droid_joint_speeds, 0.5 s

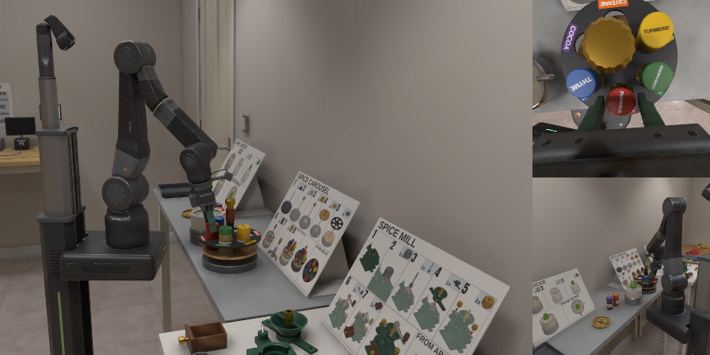R joints 17 14 119 11 38 -42, 351 -125 133, 20 7 -98, 30 -95 -1, 49. Torso joints 491. Camera 474 -1651 641, 3 97 -22, 100 -3 2

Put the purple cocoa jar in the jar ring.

[-0.52, -0.30, -0.02, -0.17, 0.36, 0.31, 0.55, 0.000]
